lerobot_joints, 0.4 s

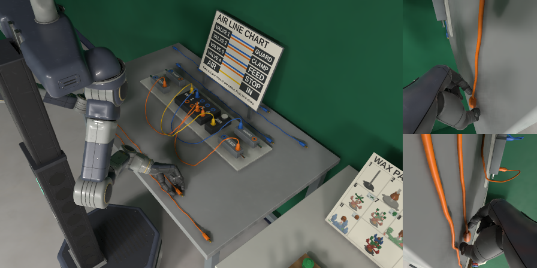R joints -42 -39 -3 97 -68 -78 52, 233 -319 860, 2 -82 -57, 100 2 1, 16, tips 14 25 124, 15 68 125, 6 44 74, -10 40 66, -22 39 60. L joints -19 -44 4 98 -78 -53 49, 227 378 861, 0 82 -57, -100 -1 -1, 15, tips 14 -26 124, 15 -69 125, 7 -43 74, -10 -41 66, -21 -39 60. Torso joints 731. Base. Camera -221 -1030 1980, 45 56 -70, 79 -61 1
{"right_j1.pos": -42.3, "right_j2.pos": -39.0, "right_j3.pos": -2.7, "right_j4.pos": 97.2, "right_j5.pos": -67.9, "right_j6.pos": -77.7, "right_j7.pos": 52.4, "right_grip.pos": 17, "right_thumb_x.pos": 13.8, "right_thumb_y.pos": 24.9, "right_thumb_z.pos": 124.3, "right_index_x.pos": 14.8, "right_index_y.pos": 68.5, "right_index_z.pos": 125.1, "right_middle_x.pos": 6.4, "right_middle_y.pos": 43.7, "right_middle_z.pos": 74.4, "right_ring_x.pos": -9.9, "right_ring_y.pos": 40.3, "right_ring_z.pos": 66.2, "right_little_x.pos": -21.6, "right_little_y.pos": 38.9, "right_little_z.pos": 59.7, "left_j1.pos": -19.0, "left_j2.pos": -44.3, "left_j3.pos": 3.7, "left_j4.pos": 98.3, "left_j5.pos": -77.8, "left_j6.pos": -52.9, "left_j7.pos": 49.1, "left_grip.pos": 16, "left_thumb_x.pos": 14.2, "left_thumb_y.pos": -25.8, "left_thumb_z.pos": 123.8, "left_index_x.pos": 14.9, "left_index_y.pos": -68.7, "left_index_z.pos": 125.0, "left_middle_x.pos": 6.6, "left_middle_y.pos": -43.4, "left_middle_z.pos": 73.8, "left_ring_x.pos": -9.8, "left_ring_y.pos": -40.7, "left_ring_z.pos": 65.7, "left_little_x.pos": -21.4, "left_little_y.pos": -38.7, "left_little_z.pos": 59.7, "t1.pos": 730.9, "forward.pos": 0.0, "left.pos": 0.0, "turn_left.pos": 0.0}

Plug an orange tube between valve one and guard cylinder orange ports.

{"right_j1.pos": -42.3, "right_j2.pos": -39.1, "right_j3.pos": -2.6, "right_j4.pos": 97.1, "right_j5.pos": -67.7, "right_j6.pos": -77.4, "right_j7.pos": 52.4, "right_grip.pos": 0, "right_thumb_x.pos": 18.9, "right_thumb_y.pos": 62.4, "right_thumb_z.pos": 110.2, "right_index_x.pos": 21.2, "right_index_y.pos": 33.0, "right_index_z.pos": 110.3, "right_middle_x.pos": 6.4, "right_middle_y.pos": 43.7, "right_middle_z.pos": 71.4, "right_ring_x.pos": -9.9, "right_ring_y.pos": 40.3, "right_ring_z.pos": 63.2, "right_little_x.pos": -20.6, "right_little_y.pos": 38.9, "right_little_z.pos": 56.7, "left_j1.pos": -18.9, "left_j2.pos": -44.2, "left_j3.pos": 3.8, "left_j4.pos": 98.6, "left_j5.pos": -77.0, "left_j6.pos": -52.7, "left_j7.pos": 47.9, "left_grip.pos": 0, "left_thumb_x.pos": 19.2, "left_thumb_y.pos": -64.0, "left_thumb_z.pos": 108.2, "left_index_x.pos": 21.6, "left_index_y.pos": -30.9, "left_index_z.pos": 108.4, "left_middle_x.pos": 6.6, "left_middle_y.pos": -43.4, "left_middle_z.pos": 69.0, "left_ring_x.pos": -9.7, "left_ring_y.pos": -40.7, "left_ring_z.pos": 61.1, "left_little_x.pos": -20.1, "left_little_y.pos": -38.7, "left_little_z.pos": 55.7, "t1.pos": 730.4, "forward.pos": -0.1, "left.pos": 0.0, "turn_left.pos": 0.0}
